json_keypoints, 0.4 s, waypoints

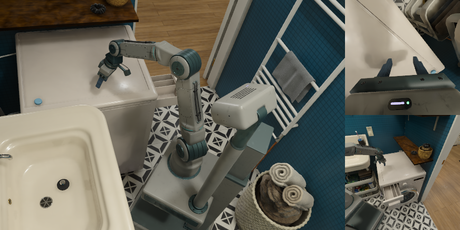R 591 -102 922, 26 22 -94, -8 97 21, 58. Camera 20 724 2016, 14 -60 -79, -89 -43 17
{"arm": {"points": [560.0, -129.0, 1034.8, 594.5, -140.4, 914.0, 588.3, -64.5, 930.1]}}

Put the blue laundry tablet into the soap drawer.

{"arm": {"points": [650.9, -20.4, 1034.4, 686.4, -41.0, 915.1, 673.7, 35.3, 923.5]}}
